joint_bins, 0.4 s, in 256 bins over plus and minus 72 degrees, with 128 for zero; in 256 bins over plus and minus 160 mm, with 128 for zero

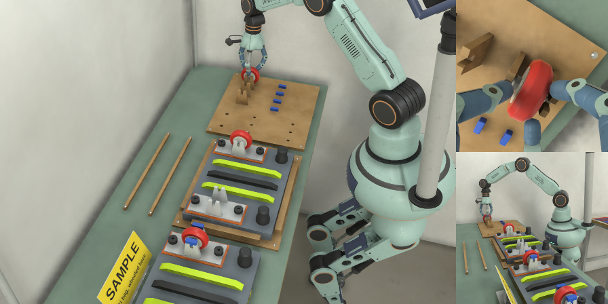R joints 46 39 77 11 61 50, 397 -414 77, 1 6 -100, -21 -97 -6, 41, tips 0 -29 146, 25 14 147, -24 14 146. Torso joints 234. Base. Camera 384 1141 1074, 5 -73 -68, -100 -7 1

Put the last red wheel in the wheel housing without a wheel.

128 128 128 128 128 128 70 128 130 128 126 127 128 129 127 128 128 128 128 128
